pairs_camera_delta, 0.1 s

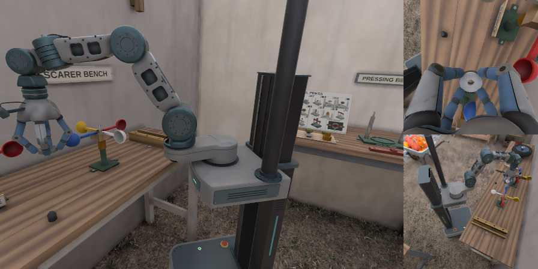R -502 40 648, -5 94 33, -53 -30 79, 47, tips 0 -33 156, 33 0 156, 0 33 156, -32 0 156. Base. Camera 444, 4 -94 -33

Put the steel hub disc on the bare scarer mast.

position x=+19 y=-49 z=+8 rotation rx=+0.1 ry=+2.1 rz=+0.0 grip=-15 thumb thumb_x=+0 thumb_y=+8 thumb_z=-3 index index_x=-11 index_y=+0 index_z=-4 middle middle_x=+1 middle_y=-13 middle_z=-4 ring ring_x=+8 ring_y=+0 ring_z=-3 | base forward=+0 left=+0 turn_left=+0.0
